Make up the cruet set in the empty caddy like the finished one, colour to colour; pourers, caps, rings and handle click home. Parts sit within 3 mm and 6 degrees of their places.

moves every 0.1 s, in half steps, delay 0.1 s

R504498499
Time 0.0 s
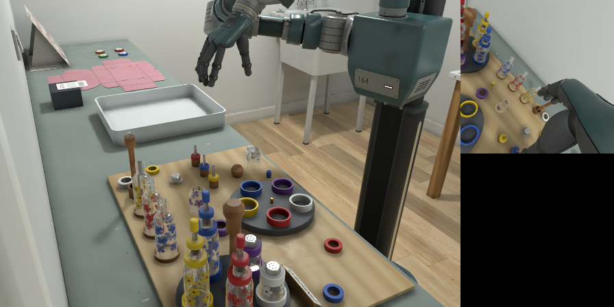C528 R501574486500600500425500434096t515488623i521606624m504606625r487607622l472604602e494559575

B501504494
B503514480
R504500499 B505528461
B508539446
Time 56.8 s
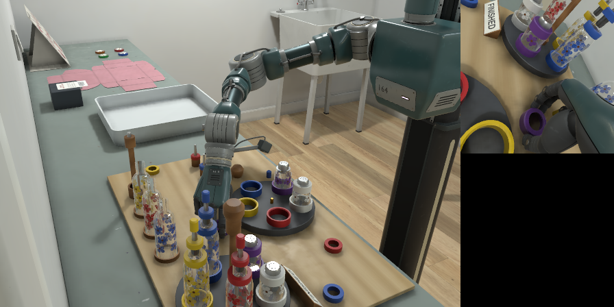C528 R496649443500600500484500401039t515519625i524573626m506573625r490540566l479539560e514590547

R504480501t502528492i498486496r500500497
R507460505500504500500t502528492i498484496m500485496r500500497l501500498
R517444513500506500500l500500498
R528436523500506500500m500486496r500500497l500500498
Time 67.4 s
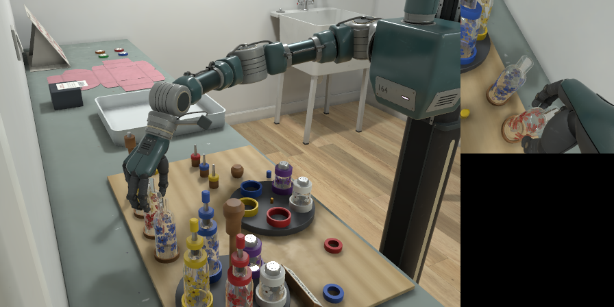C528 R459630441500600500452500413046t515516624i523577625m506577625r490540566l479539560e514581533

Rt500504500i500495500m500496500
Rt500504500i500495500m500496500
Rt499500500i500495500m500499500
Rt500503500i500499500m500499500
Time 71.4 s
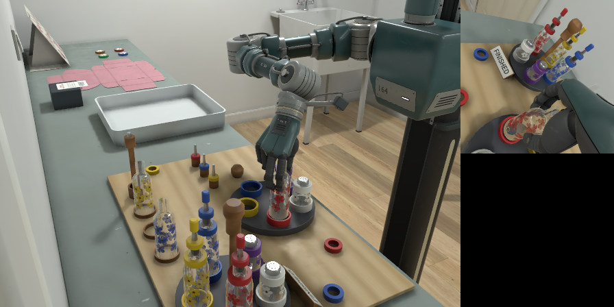C528 R529621447500600500451500413034t515521624i524569625m506571625r489543555l478542551e512578547

R502510500
R504510499
R504510499
R504510499
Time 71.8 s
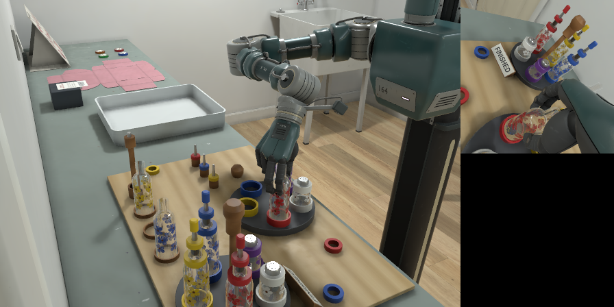C528 R529624447500600500451500413034t515521624i524569625m506571625r489543555l478542551e512579547

R502510498e500502502
R502510498e500502502
R502514500e500504502
R502498500
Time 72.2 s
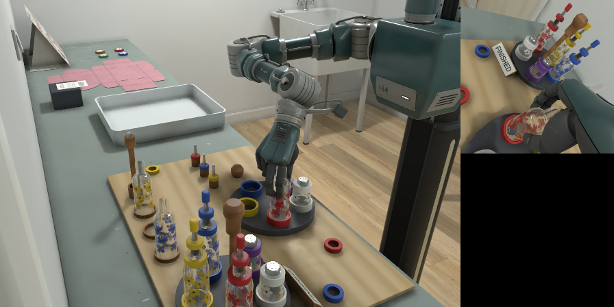C528 R529625446500600500451500413034t515521624i524569625m506571625r489543555l478542551e512580547

hold
hold
hold
hold
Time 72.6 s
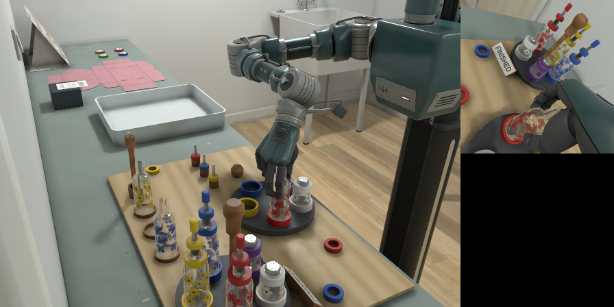C528 R529625446500600500451500413034t515521624i524569625m506571625r489543555l478542551e512579547

R502500500
R502502500t501519495i499491498m500491497
R502500500t500508499i500496500m500496499
R502498500t500499500i500501500m500501500
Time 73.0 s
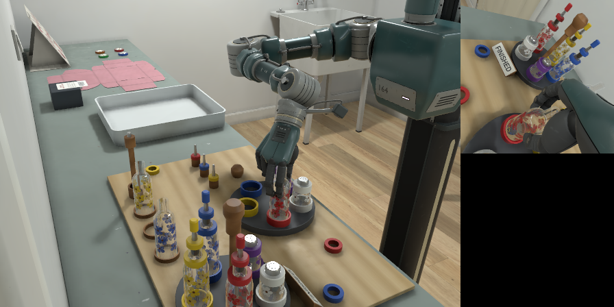C528 R529625446500600500451500413034t515521624i524569625m506571625r489543555l478542551e512579547

Rm500501500
Rt500498500i500502500m500502500
Rt500498500i500502500m500502500
Rt500496500i500505500m500504500
Rt500494500i500508500m500506500r500499502l500500503
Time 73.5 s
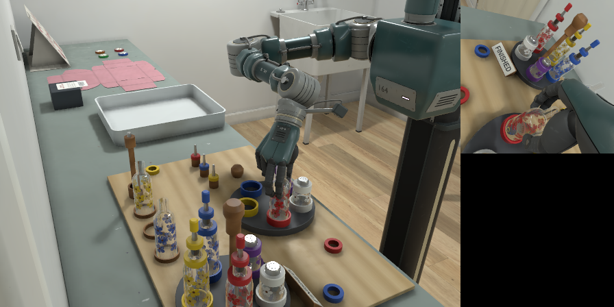C528 R529625446500600500451500413039t515518625i524572625m506574625r489543555l478542551e512579547

Rt500496500r500498506l500499504
Rr501496506l501497506
R502492500t500499500i500502500m500502500r500498506l501498503
R502476500t500493500i500507500m500507500r500500504l500499502
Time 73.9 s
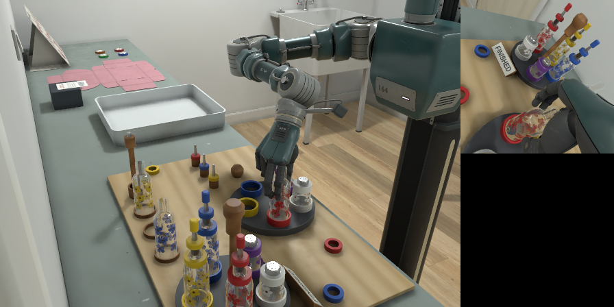C528 R529625447500600500451500413051t515514625i524579625m506579625r490541560l478541555e512579547

R502454500t500492500i500509500m500509500r500501503l500500502
R504434499t500493500r500500502
R496424499r500500502
R472428503l501500501
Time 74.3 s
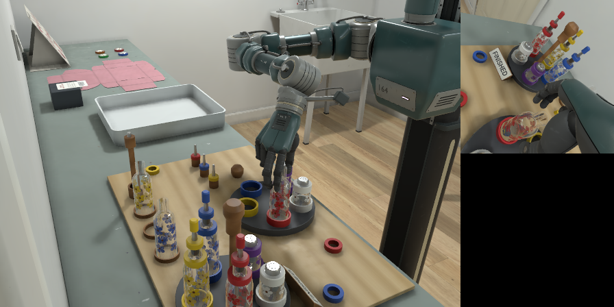C528 R529616447500600500451500413066t515507625i524587626m506587625r490541565l478540558e512575546

R445442510r500500501
R421468514
R407490516l500499501e500492535
R401502517
